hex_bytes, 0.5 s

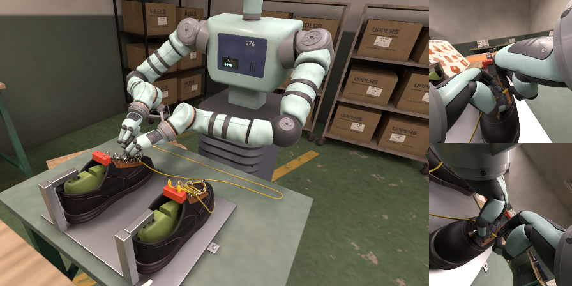R -240 388 600, -25 87 -43, -7 -46 -89, 0, tips 14 31 90, 16 43 92, 5 37 56. L -227 401 596, -68 73 8, 35 23 91, 0, tips 15 -32 89, 16 -44 91, 5 -37 57. Base. Camera 491, 3 50 86, 100 -6 0

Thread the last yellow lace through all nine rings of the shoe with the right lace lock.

7F08057F9800800800EBE8007928027F487C8008007FF80D77C81A73181972F80AFFF8008008008008008008017FF7ED800800800
